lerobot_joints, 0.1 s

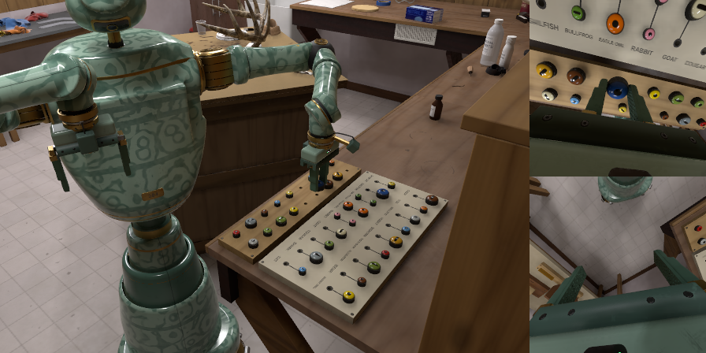R joints 116 38 -85 127 -105 116 -128, 324 -127 236, 0 0 -100, 0 100 0, 110. L joints 107 87 -112 123 -124 97 31, 342 404 59, 0 -1 -100, 40 -91 1, 33. Torso joints 378. Base. Camera 1139 -138 699, -76 36 -54, 45 89 -3
{"right_j1.pos": 115.5, "right_j2.pos": 38.5, "right_j3.pos": -84.9, "right_j4.pos": 126.9, "right_j5.pos": -105.0, "right_j6.pos": 115.6, "right_j7.pos": -128.5, "right_grip.pos": 100, "left_j1.pos": 106.9, "left_j2.pos": 87.1, "left_j3.pos": -112.2, "left_j4.pos": 123.2, "left_j5.pos": -124.1, "left_j6.pos": 96.6, "left_j7.pos": 30.9, "left_grip.pos": 30, "t1.pos": 377.7, "forward.pos": 0.0, "left.pos": 0.0, "turn_left.pos": 0.0}

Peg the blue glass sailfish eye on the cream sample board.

{"right_j1.pos": 115.5, "right_j2.pos": 38.5, "right_j3.pos": -84.9, "right_j4.pos": 126.9, "right_j5.pos": -105.0, "right_j6.pos": 115.7, "right_j7.pos": -128.5, "right_grip.pos": 100, "left_j1.pos": 106.6, "left_j2.pos": 89.9, "left_j3.pos": -110.6, "left_j4.pos": 115.8, "left_j5.pos": -123.6, "left_j6.pos": 98.1, "left_j7.pos": 20.1, "left_grip.pos": 0, "t1.pos": 377.7, "forward.pos": 0.1, "left.pos": -0.1, "turn_left.pos": 0.0}
